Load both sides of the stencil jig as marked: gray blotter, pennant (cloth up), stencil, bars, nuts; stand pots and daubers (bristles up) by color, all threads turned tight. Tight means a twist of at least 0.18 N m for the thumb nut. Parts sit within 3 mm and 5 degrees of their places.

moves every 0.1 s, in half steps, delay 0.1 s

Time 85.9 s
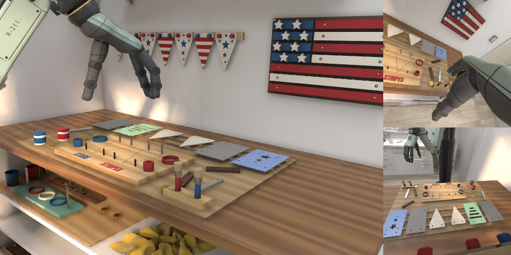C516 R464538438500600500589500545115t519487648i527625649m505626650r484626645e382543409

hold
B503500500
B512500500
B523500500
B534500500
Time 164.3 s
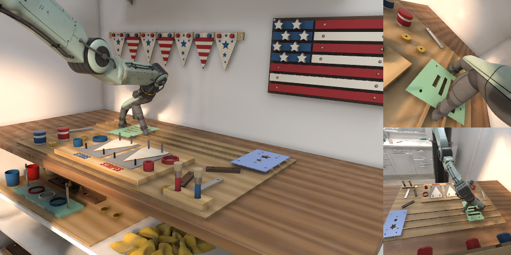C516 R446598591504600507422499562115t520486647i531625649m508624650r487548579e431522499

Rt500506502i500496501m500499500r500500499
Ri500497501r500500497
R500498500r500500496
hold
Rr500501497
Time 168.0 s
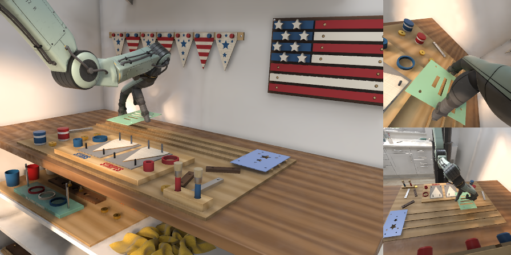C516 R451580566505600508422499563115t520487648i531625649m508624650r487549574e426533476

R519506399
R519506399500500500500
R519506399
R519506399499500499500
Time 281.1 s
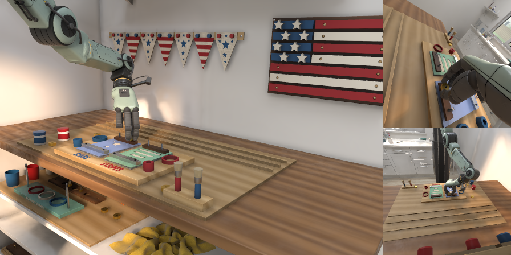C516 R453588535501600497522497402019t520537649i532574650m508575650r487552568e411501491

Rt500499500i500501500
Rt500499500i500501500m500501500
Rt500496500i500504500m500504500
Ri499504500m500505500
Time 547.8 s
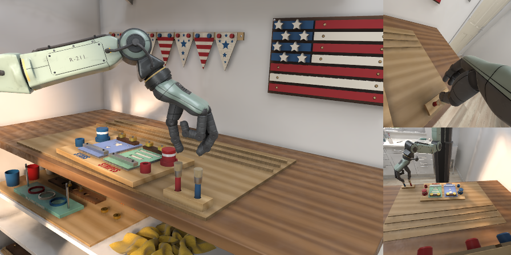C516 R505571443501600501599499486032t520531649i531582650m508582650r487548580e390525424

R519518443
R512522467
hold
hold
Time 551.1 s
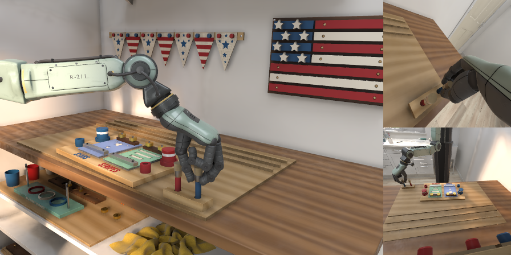C516 R508583434501600500599499485011t520540648i531571650m508570650r487549572e391525423

R500476500
R500474500t500506498r500501498
R500476500
R500486500r500501499
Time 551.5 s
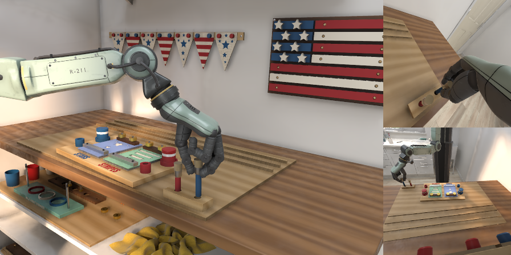C516 R508578434501600500599499485011t520541648i531571650m508570650r486550569e392525423

Rt500507498r500501499
Rm500496499
hold
R499496501i500497499r500500499
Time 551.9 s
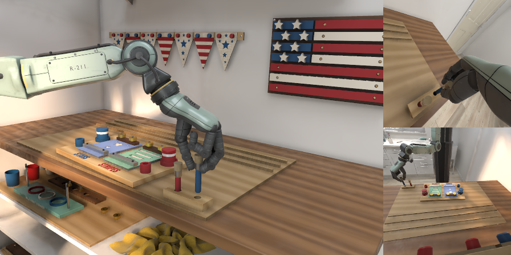C516 R508577434501600500599499485011t520541648i531571650m508570650r486551568e392525423

R490474510
R479450522
R471428530t500508498i499497499m499495498
R465416536
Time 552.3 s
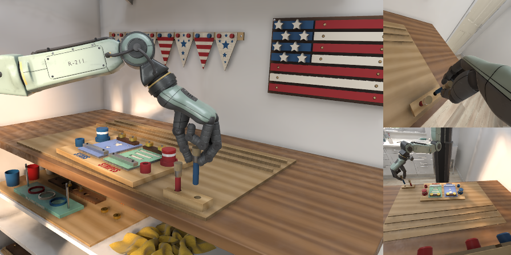C516 R505569437501600500599499485011t520541648i531571650m508570650r486551567e389525423

R460416542
R456426552
R453452569
R449478582
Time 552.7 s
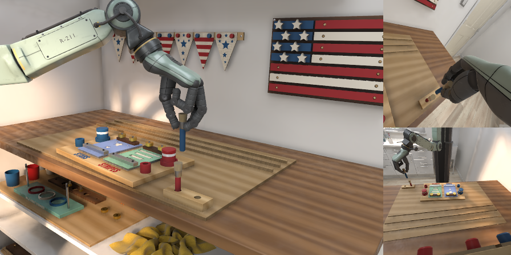C516 R496552448502600500599498484010t519541648i531571650m508570650r486551567e387525423

R448494589
R448500591
R448500591
R448500591
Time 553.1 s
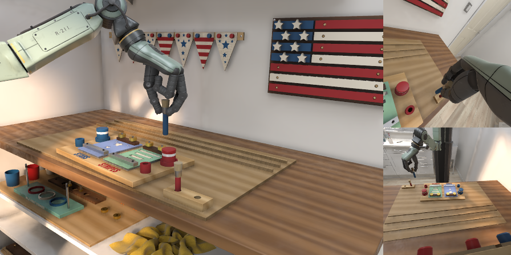C516 R484551467501600500599499484010t519541648i531571650m508570650r486551567e386526424

R448502591
R447502593
R442502589
R436500583
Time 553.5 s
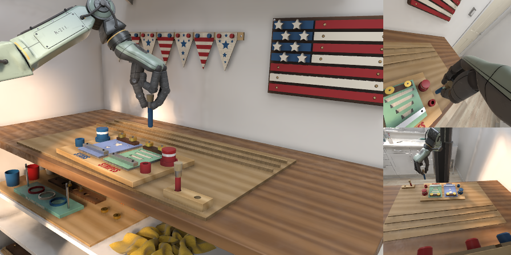C516 R472551487501600500599499484010t519541648i531571650m508570650r486551567e388525428

R425500569
R415500560
R410500553
R409502551
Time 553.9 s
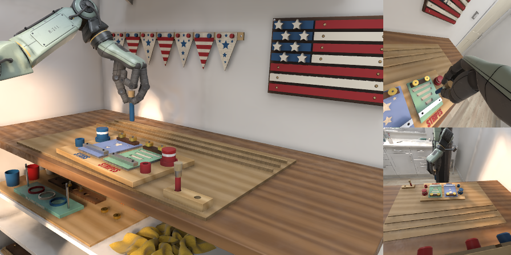C516 R455551501501600500599499484010t519541648i531571650m508570650r486551567e387525430

R409502551
R408502553
R408502553
R410504553
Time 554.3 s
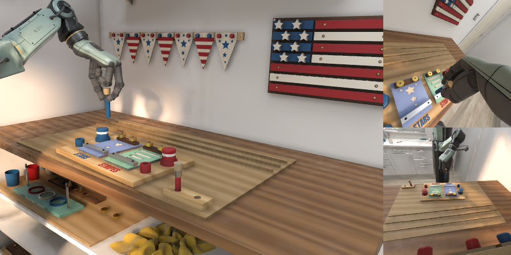C516 R434551512502600500599498484010t519541648i531571650m508570650r486551567e386525435

R419524552
R429546551
R441566546
R453576543503498503500
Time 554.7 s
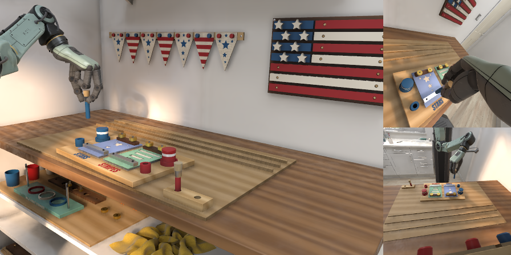C516 R417558523501600500599499484010t519541648i531571650m508570650r486551567e384524441

R465570536
R474556527
R485534516
R496516504
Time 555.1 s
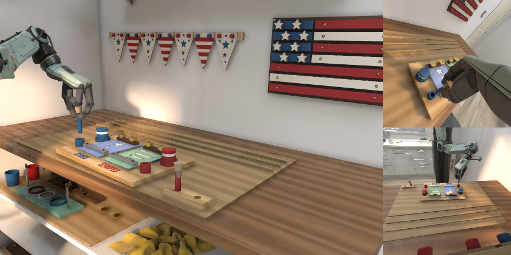C516 R410571530501600501599499485010t519541648i531571650m508570650r486551567e383523445

R500506500
R501504499
hold
hold
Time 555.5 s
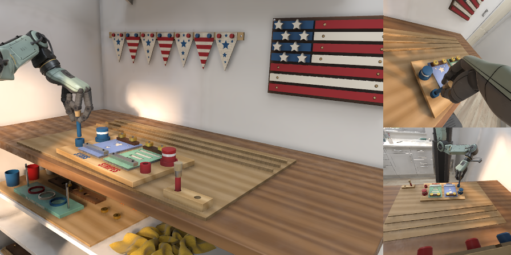C516 R410573531500600501599500485010t519541648i531571650m508570650r486551567e383523444

hold
R500502500497502500500
R500504500496502499500
R500504500
R500506500
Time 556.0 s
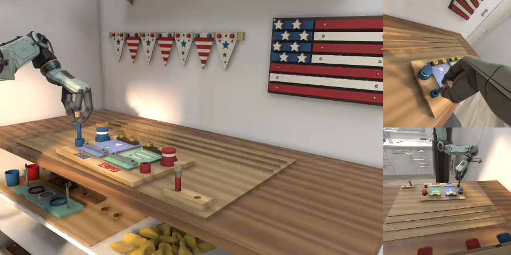C516 R410574531501600499599499484010t519541648i531571650m508570650r486551567e383523446

R500510500
R500514500
R500516500
R500516500
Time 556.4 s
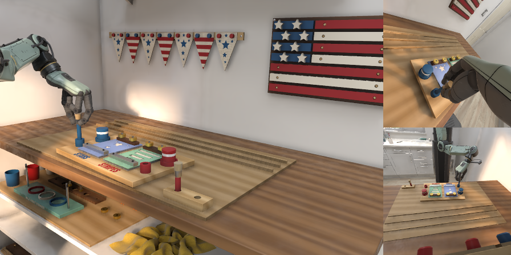C516 R410576531501600499599499484010t519541648i531571650m508570650r486551567e383523446

R500510500
R500504500
hold
hold
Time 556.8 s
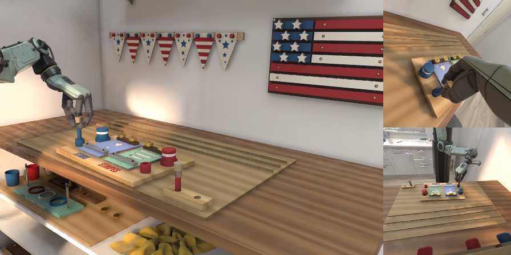C516 R410578531501600499599499484010t519541648i531571650m508570650r486551567e383523445

R500504500
R500510500
R500514500
R500512500t499505498m500496498
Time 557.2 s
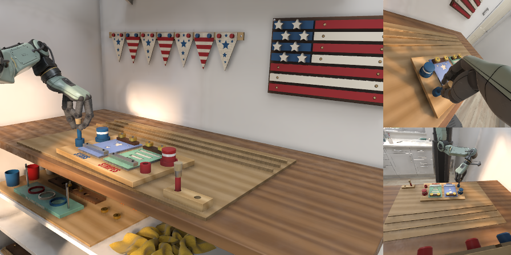C516 R410580531501600499599499484010t519541648i531571650m508570650r486551567e383523445

R500508500t500502500i500499500m500499500
R500504500t500499500i500501500m500501500
hold
Ri500501500m500501500
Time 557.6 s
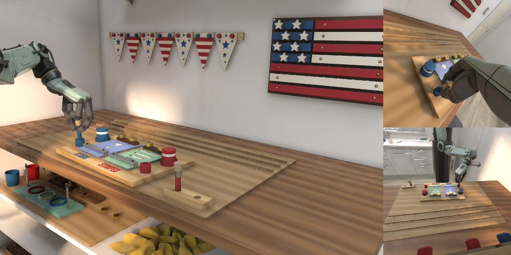C516 R410581531501600499599499484013t519539648i531572650m508571650r486551567e383523446

Rt500499500i500502500m500501500
Rt500497500i500504500m500504500
Rt500493500i500507500m500509500r500499503
Rt500492500i500507500m500509500r500497507
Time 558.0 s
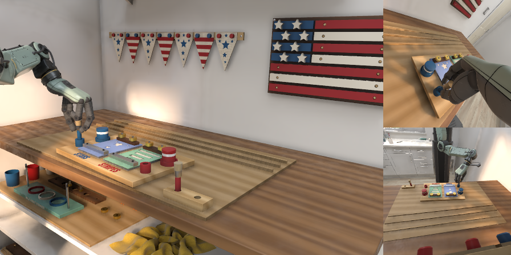C516 R410581531501600499599499484021t519536648i531576650m508576650r487551568e383523446

Ri500505500r500497508
Rr500499507
Rr500500505
R500494500
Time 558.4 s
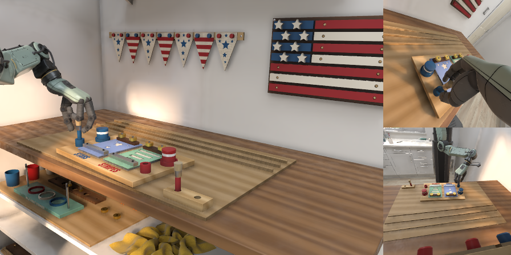C516 R410581531501600499599499484032t519531648i531581650m508582650r487548578e383523446

R500466500r500500502
R503434497
R514418486
R529420470
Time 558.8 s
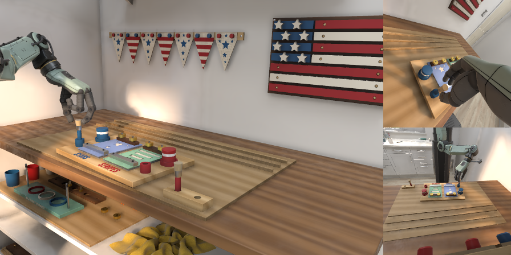C516 R411569530501600500599499485032t519530648i531581650m508582650r487548579e383523445

R550450448
R568482429
R576498421
R576500421
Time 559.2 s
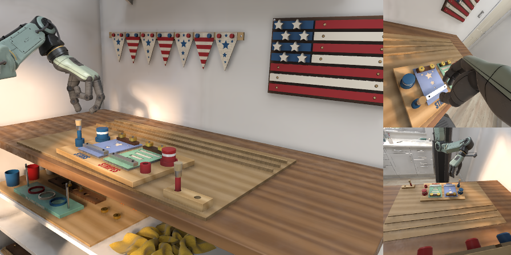C516 R424562516500600500599500485032t519530648i531581650m508582650r487548579e385525433

R575500422
R576500421
R576500421
R576502421
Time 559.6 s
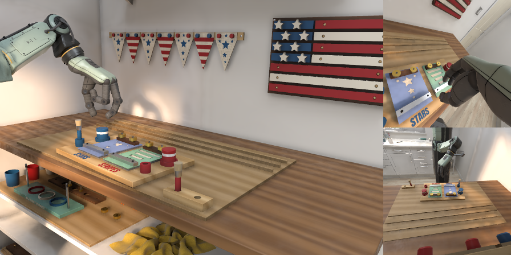C516 R441562499500600500599500485032t519530648i531581650m508582650r487548579e383526420

R576502421
R575500422
R575500422
R578500422
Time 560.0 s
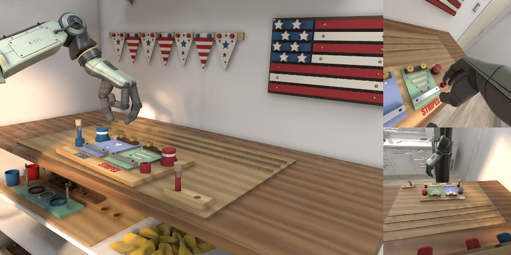C516 R458562482500600500599500485032t519530648i531581650m508582650r487548580e378525415

R576500424501500499500
R574500424
R574500424
R576500424
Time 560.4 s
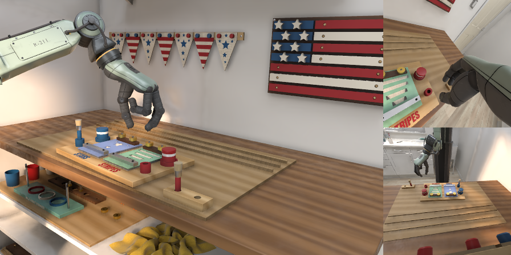C516 R474562465499600501599501485032t519530648i531581650m508582650r487548580e376525417

R578500422
R576502421
R571516427
R564532437
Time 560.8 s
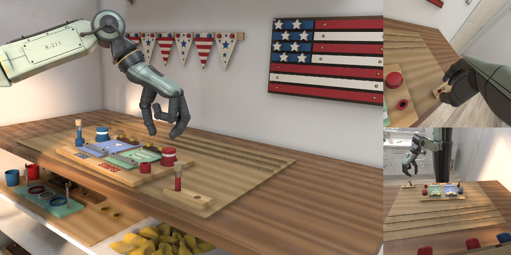C516 R491563449500600501599501485032t519530648i531581650m508582650r487548580e381525421

R542550460
R515558484
R501542499
R499516501
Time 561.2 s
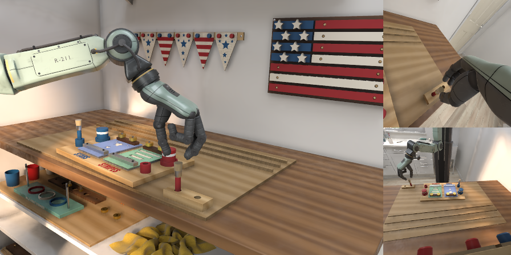C516 R496574444500600500599500485032t519530648i531581650m508582650r487548580e383526422

hold
hold
R501516499
R501530499
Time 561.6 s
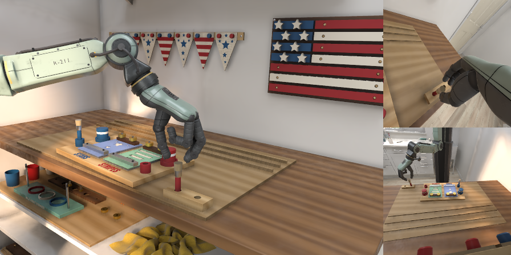C516 R496575444500600500599500485032t519530648i531581650m508582650r487548580e382526422

R500534500
R500532500
R500532500
R501528499t500501501m500498500
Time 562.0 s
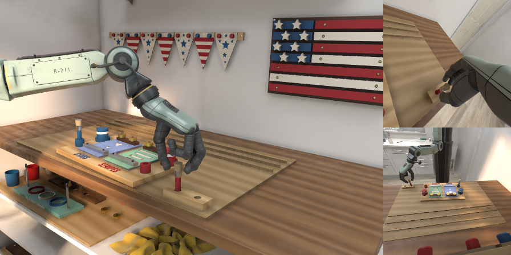C516 R496582444500600500599500485032t519530648i531581650m508582650r487548580e382526422

R500520500t500504501i500496501m500495500
R500508500t501505500i500496500m501495500
R500502500t500505500i500495500
Rt500505499i500498499m500498499
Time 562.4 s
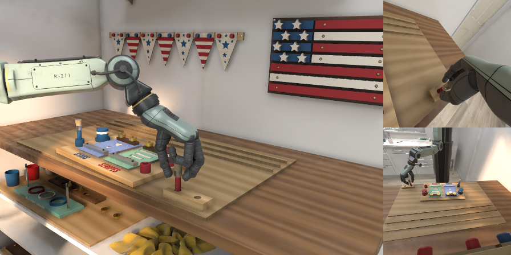C516 R496585444500600500599500485023t519535649i531577650m508577650r487548580e382526422

Rt500501500i500499500m500498500
Rt500503500i500497500m500495500
Rt500504500i500496500
Rt500505500i500495500m500495500
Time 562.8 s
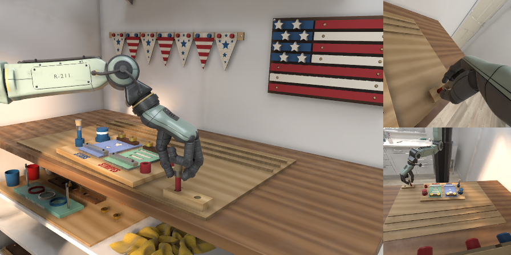C516 R496585443500600500599500485015t519539649i531573650m508572650r487548580e382526422

Rt500505500i500496500m500495500
Rt500501500i499500500m500499500
Rt500505498i499499499m500499498r500500499
Rt501509497i499497499m499497498r500500497
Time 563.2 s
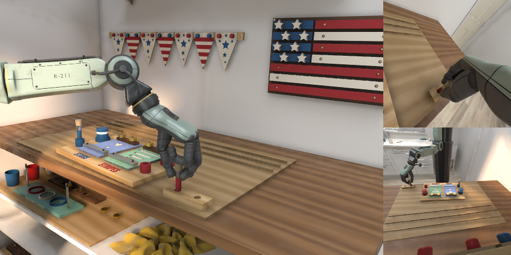C516 R496585444500600500599500485012t519540649i530572650m509571650r487548579e382526422

Rt501509497i500496499r500500496
R500496500m500496499r500500496
R500490500i499495498r500500497
R500484500r500500497
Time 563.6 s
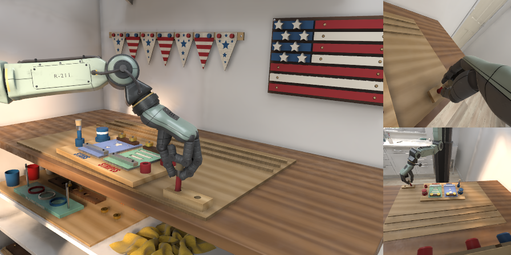C516 R496584444500600500599500485010t520542648i531572650m508570650r487548574e382526422

R500482500r500501497
R500478500
R500476500r500501497
R500474500
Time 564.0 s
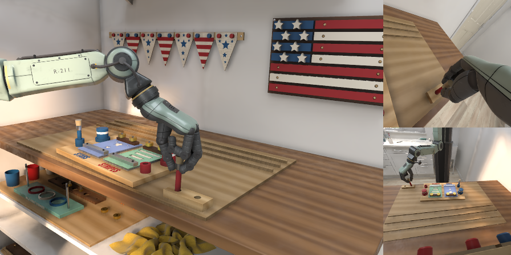C516 R496580444501600500599499485010t520542648i531572650m508570650r487550571e382526422

R500480500r500501497
hold
R500498500
Rt500507498r500501499
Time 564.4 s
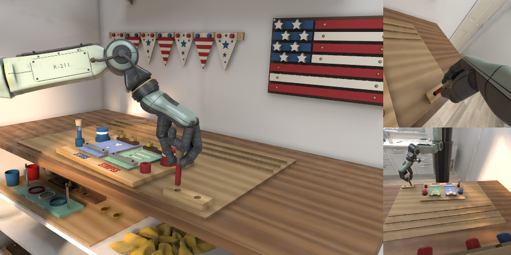C516 R496577444500600500599500485010t520542648i531572650m508570650r486551568e382526422

hold
R493492510
R482480524499500499500
R468472539
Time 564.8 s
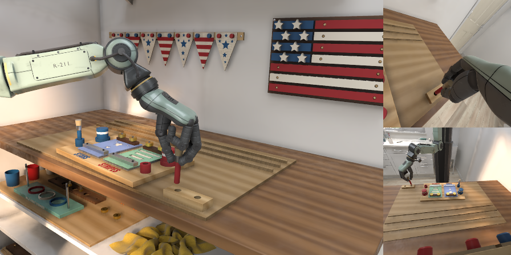C516 R495575446501600500599499485010t519542648i531572650m508570650r486551567e381525422

R457470553
R450476563499500499500
R447486569500500497500
R447498569
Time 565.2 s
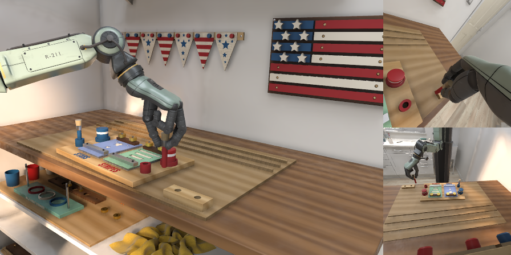C516 R484570459503600499599497484010t519542648i531572650m508570650r486551567e377525419

R449504567500500500500
R453508560500500500500
R460510550
R474510533500500500500
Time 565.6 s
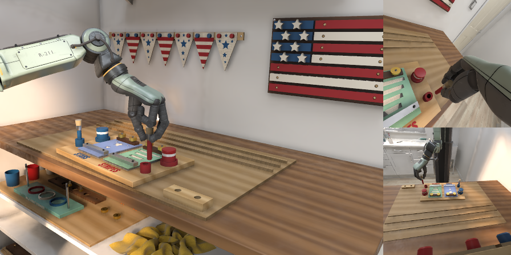C516 R474571472504600498599496484010t519542648i531572650m508570650r486551567e377525416

R489508514
R499506501
R501506499501498501500
hold
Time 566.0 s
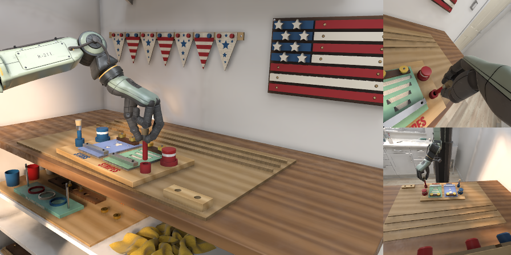C516 R472572474504600498599496485010t519542648i531572649m508570650r486551567e377525416

hold
hold
R499502501501500499500
R497506500
R497506500501500499500
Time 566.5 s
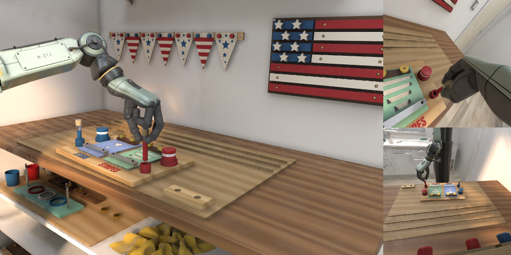C516 R472573474505600499599495485010t519542648i531572649m508570650r486551567e377525415

R500506500
R500510500
R500514500
R500518500
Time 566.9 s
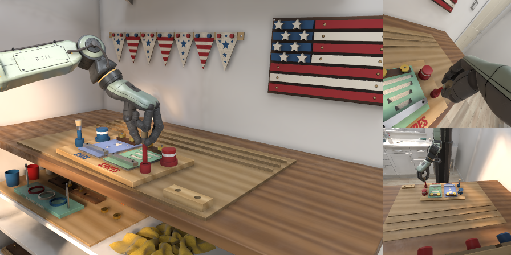C516 R472575474505600500599495485010t519542648i531572649m508570650r486551567e376525415

R500518500
hold
R500502500
hold
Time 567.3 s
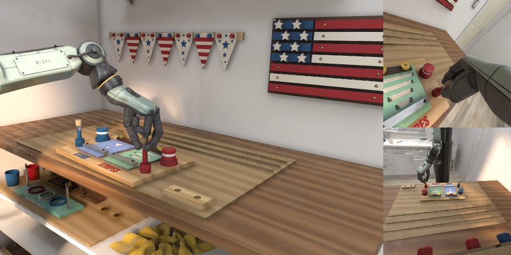C516 R472578474505600500599495485010t519542648i531572649m508570650r486551567e376525415

hold
R500504500
R500510500
R500514500
R500514500t500505499i500497500
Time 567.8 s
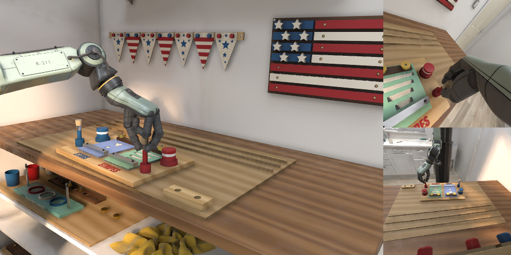C516 R472579474505600500599495485010t519542648i531572649m508570650r486551567e376525415

R500508500t500502500i500499500m500499500
R500504500t500499500i500500499m500501500
R500502500i500501500
Ri500501500m500501500
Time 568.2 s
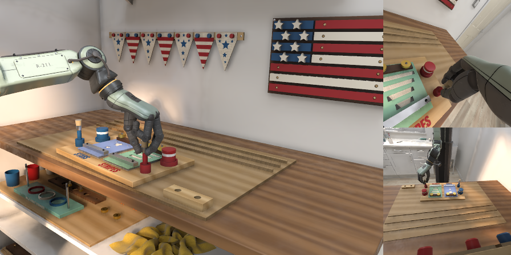C516 R472581474505600500599495485012t519540649i531573649m508571650r486551567e376525415

Rt500499500i500501500m500501500
Rt500497500i499503500m500504500
Rt500492500i499508500m500510500r500499503
Rt500492500i500508500m500510500r500497507
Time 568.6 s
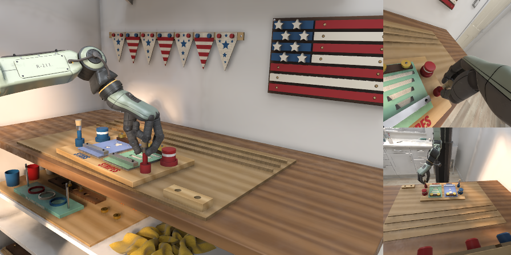C516 R472581474505600500599495485018t519538648i530575650m508574650r486551568e376525415

Rt500499500i501500500m500501500r500497508
R500482500t500499500i501500500m500501500r500499507
R500456500t501496500i500504500m500503500r500500505
R506434494t500492500i500509500m500508500
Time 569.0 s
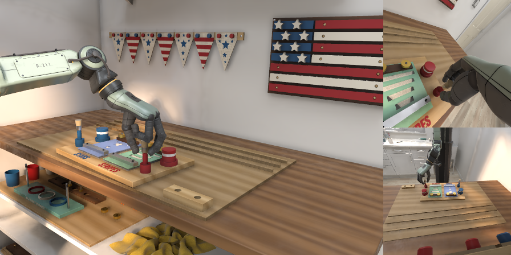C516 R472578474505600500599495485027t519533648i531580650m508580650r487548577e376525415

R514422488t500489500i500510500m500510500r500500502
R531426477t500489500i500510500m500511500
R547438462t500489500i500510500m500511500
R557446452t500489500i500511500m500510500
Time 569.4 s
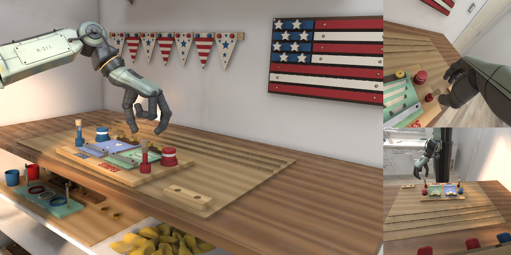C516 R477562470505600500599495485053t519520649i531593650m508593650r487548579e378525418

R560448452t500489500i500511500m500510500
R553456457t500491500m500508500
R543464464
R526476478
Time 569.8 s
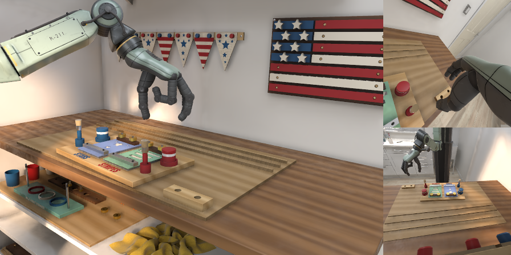C516 R489552460505600500599495485078t519508649i531605650m508605650r487548580e385526423

R510490493
R501498499
hold
hold
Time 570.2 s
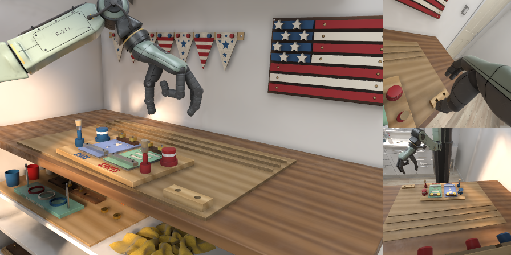C516 R491550458505600500599495485080t519506649i531605650m508606650r487548580e386526423

hold
hold
hold
hold
